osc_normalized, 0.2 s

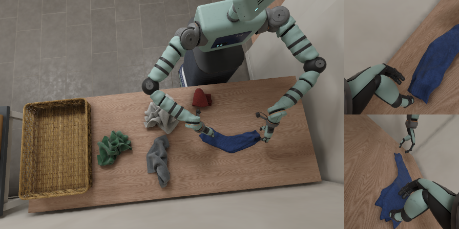R 547 -203 41, 3 4 -100, 64 77 5, 39, tips 13 13 105, 18 65 105, 4 66 105. L 632 108 66, 0 0 -100, -99 17 0, 40, tips 12 -13 105, 18 -66 106, 3 -66 105. Base. Camera 620 -420 1186, -19 3 -98, 22 98 -1

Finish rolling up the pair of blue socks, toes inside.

[0.002, -0.002, -0.042, 0.000, 0.000, 0.000, 0.02, 0.000, 0.000, 0.000, 0.000, 0.000, 0.000, 0.000, 0.000, 0.000, -0.017, 0.077, 0.106, 0.000, -0.004, -0.100, -0.10, 0.000, 0.014, 0.000, 0.000, -0.013, 0.000, 0.000, -0.013, 0.000, 0.000, 0.000, 0.000]
